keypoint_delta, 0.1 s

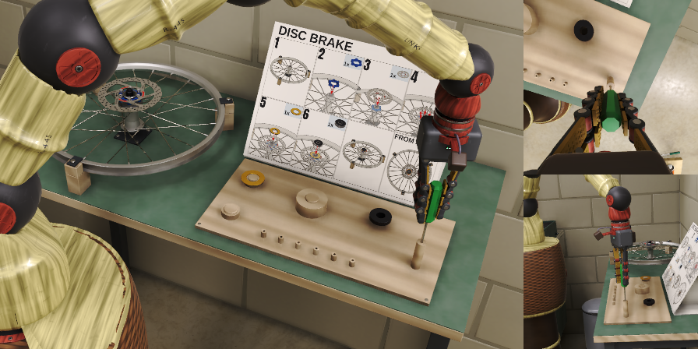R 332 819 933, 1 100 1, 100 -1 -2, 21. Base. Camera 969, 3 63 78, 100 -4 0

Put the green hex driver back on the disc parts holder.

R500504500509500499492500500 B500500500
